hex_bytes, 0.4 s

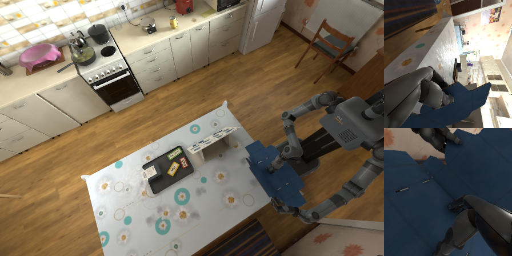R 577 1380 306, 7 100 4, -76 8 -64, 96, tips 17 -13 122, 29 106 123, 6 107 124, -18 107 121. L 486 1261 63, -52 -31 79, 80 -49 34, 0, tips 16 -42 124, 24 -55 124, 6 -57 125, -13 -57 121. Base. Camera 1403, -6 89 44, 100 7 0

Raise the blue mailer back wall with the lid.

7F98018018008008000008008008008008008008008008008008008007DB9DF82776359EA76FE8800800800800800800800800800800800800800800800
